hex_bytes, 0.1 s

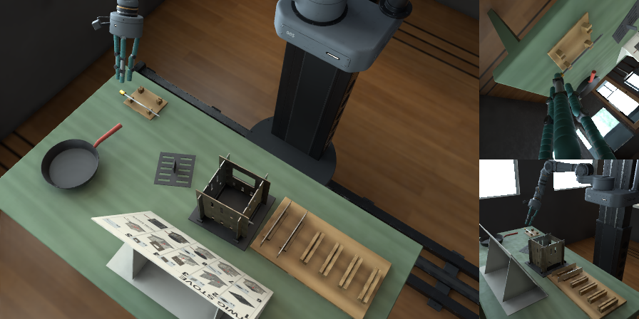R -347 1136 942, -15 81 -58, 87 -17 -46, 25. Base. Camera 1960, 3 87 49, 100 -3 0

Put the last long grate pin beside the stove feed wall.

800800800800800800CD1800800800
